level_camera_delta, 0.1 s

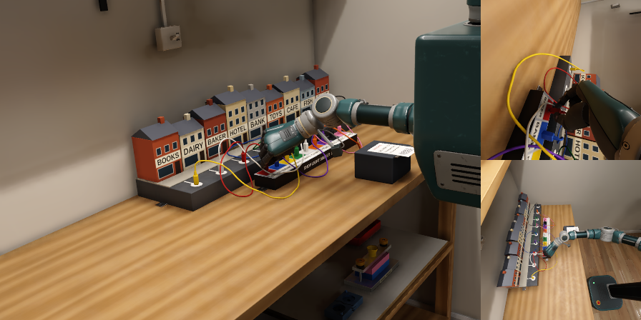R 33 486 1399, -42 69 59, -84 -5 -54, 0, tips 15 37 124, 20 58 126, 7 45 62, -10 43 55, -22 43 50. Base. Camera 550, -3 32 95, 100 8 0

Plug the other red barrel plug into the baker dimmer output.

R502503502500500499500t503529486i502471484m500500501r500499501l500500500
